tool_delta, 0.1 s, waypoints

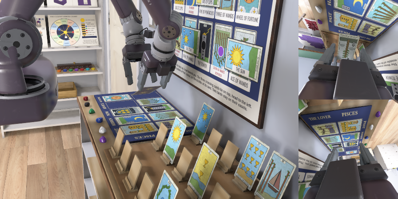R 15 290 946, -20 88 42, -91 -1 -40, 70. L -18 296 1022, 20 87 -46, 91 1 40, 79. Base. Camera 481, 1 34 94, 100 -2 0

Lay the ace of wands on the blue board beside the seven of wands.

R500500500500500500499 L500500504500500500500 B500500500
